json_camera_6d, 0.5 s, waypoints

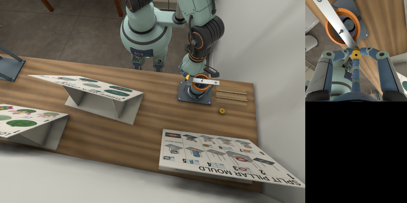R 165 -111 632, 6 33 94, -94 34 -6, 20, tips 0 -18 145, 16 9 145, -15 8 145. Base. Camera 731, -6 -34 -94
{"arm": {"position": [0.165, -0.111, 0.632], "rotation": [0.339, 0.881, -0.329, -0.939, 0.338, -0.063], "gripper": 0.020, "thumb": [0.000, -0.018, 0.145], "index": [0.016, 0.009, 0.145], "middle": [-0.015, 0.008, 0.145]}, "base": [0.000, 0.000, 0.000]}

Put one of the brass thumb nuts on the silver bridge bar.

{"arm": {"position": [0.167, -0.111, 0.631], "rotation": [-0.512, 0.818, -0.261, -0.857, -0.467, 0.216], "gripper": 0.005, "thumb": [0.000, 0.002, 0.134], "index": [-0.010, -0.007, 0.126], "middle": [0.009, -0.004, 0.129]}, "base": [0.000, 0.000, 0.000]}
